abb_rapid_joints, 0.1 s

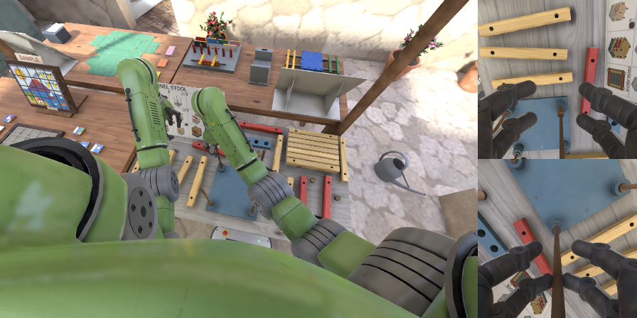R joints -47 17 43 54 119 149 15, 430 170 282, 0 -1 -100, -87 49 0, 28, tips 19 -22 146, 18 22 146, -18 10 143, -18 -11 143. L joints 25 -22 91 46 113 156 -98, 444 367 332, 0 0 -100, 99 -11 0, 42, tips 18 29 147, 18 -29 147, -18 -29 146, -18 29 147. Torso joints 819. Base. Camera 94 15 904, 43 9 -90, 20 -98 0
T_ROB_R: MoveAbsJ [-46.6,16.7,42.7,53.7,118.5,149.2,14.9], vmax, fine, tool0;
T_ROB_R: g_MoveTo 27.7;
T_ROB_R: Set_thumb [18.6,-21.6,146.2];
T_ROB_R: Set_index [18.4,22.0,146.3];
T_ROB_R: Set_middle [-18.4,10.5,143.3];
T_ROB_R: Set_ring [-18.4,-10.9,143.0];
T_ROB_L: MoveAbsJ [25.0,-21.7,91.2,46.5,113.1,156.1,-98.2], vmax, fine, tool0;
T_ROB_L: g_MoveTo 41.8;
T_ROB_L: Set_thumb [18.4,28.6,146.9];
T_ROB_L: Set_index [18.4,-29.2,147.0];
T_ROB_L: Set_middle [-18.4,-29.2,146.4];
T_ROB_L: Set_ring [-18.4,28.9,146.6];
Set_torso [818.5];
Set_base [0.0,0.0,0.0];

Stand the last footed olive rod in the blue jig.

T_ROB_R: MoveAbsJ [-46.7,16.6,42.3,53.9,118.8,148.9,15.2], vmax, fine, tool0;
T_ROB_R: Set_thumb [18.6,-22.2,146.3];
T_ROB_R: Set_index [18.4,22.1,146.8];
T_ROB_R: Set_middle [-18.4,-5.2,135.6];
T_ROB_R: Set_ring [-18.4,4.7,135.3];
T_ROB_L: Set_thumb [18.4,28.2,146.9];
T_ROB_L: Set_index [18.4,-28.8,146.9];
T_ROB_L: Set_middle [-18.4,-28.8,146.3];
T_ROB_L: Set_ring [-18.4,28.5,146.5];
Set_base [0.0,-0.1,0.0];
